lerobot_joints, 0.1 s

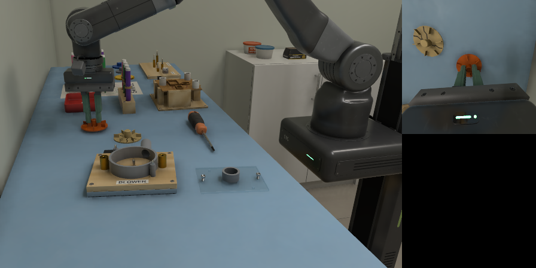R joints 4 57 56 0 67 95, 702 -105 851, 0 0 -100, 99 -14 0, 14. Torso joints 409. Base. Camera 682 799 1172, -26 -89 -38, -96 27 3
{"j1.pos": 3.5, "j2.pos": 57.3, "j3.pos": 56.1, "j4.pos": -0.1, "j5.pos": 66.8, "j6.pos": 94.8, "grip.pos": 12, "t1.pos": 409.3, "forward.pos": 0.0, "left.pos": 0.0, "turn_left.pos": 0.0}

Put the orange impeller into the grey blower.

{"j1.pos": 3.3, "j2.pos": 55.2, "j3.pos": 55.1, "j4.pos": -0.1, "j5.pos": 69.8, "j6.pos": 95.0, "grip.pos": 0, "t1.pos": 409.4, "forward.pos": 0.0, "left.pos": 0.2, "turn_left.pos": 0.0}
